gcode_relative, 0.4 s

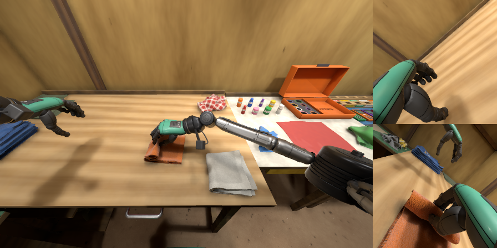R 490 109 867, 3 47 -88, 5 88 47, 3, tips 16 43 121, 19 62 126, 3 61 126, -13 55 122, -28 56 109. L 486 391 979, 24 -2 -97, -97 10 -24, 65, tips 15 -7 124, 21 -87 125, 4 -87 125, -13 -88 122, -28 -89 109. Base. Head 0 32. Camera 165 0 1261, 75 0 -66, 0 -100 0

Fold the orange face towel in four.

T1 G91 G1 X-0.3 Y-1.8 Z-2.7 A0.0 B0.0 C0.0 S0.0
T2 G91 G1 X0.0 Y0.0 Z0.0 A0.0 B0.0 C0.0 S65.1
